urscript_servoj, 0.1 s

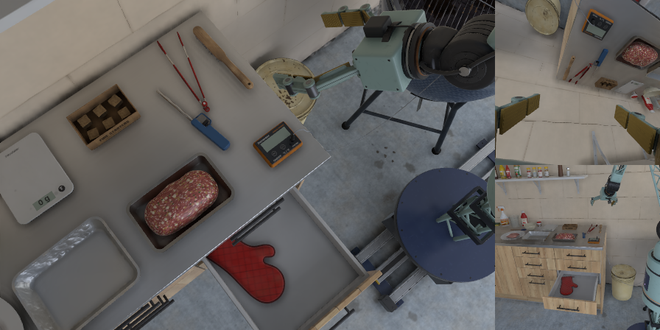R joints 48 21 133 -147 29 -10, 477 -640 1275, 30 -74 -60, 95 30 11, 176. Torso joints 260. Camera 851 -339 2019, -17 -22 -96, -79 62 0
servoj([0.8439, 0.3631, 2.3200, -2.5588, 0.5116, -0.1758])
rq_move(0)
set_torso([0.260])

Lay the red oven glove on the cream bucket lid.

servoj([0.8219, 0.3665, 2.2837, -2.4255, 0.3738, -0.1715])
